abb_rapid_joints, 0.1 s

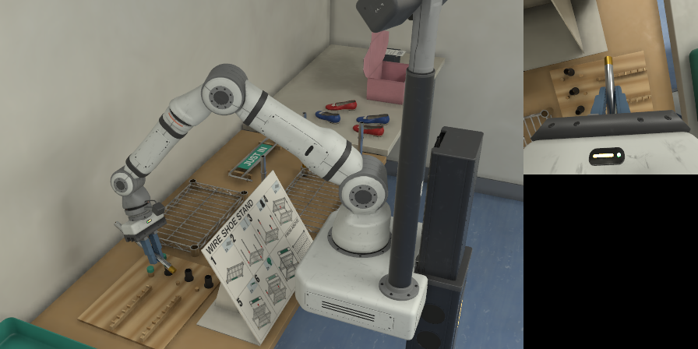R joints -17 48 91 14 58 17, 558 197 174, -32 12 -94, 17 98 6, 15. Torso joints 592. Base. Camera -276 1255 1196, 37 -77 -51, -91 -42 -3
MoveAbsJ [-16.7,48.2,91.0,13.9,57.6,16.6], vmax, fine, tool0;
g_MoveTo 15.4;
Set_torso [591.7];
Set_base [0.0,0.0,0.0];

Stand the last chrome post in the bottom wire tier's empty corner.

MoveAbsJ [-13.3,39.2,101.3,12.1,46.9,15.0], vmax, fine, tool0;
g_MoveTo 0.0;
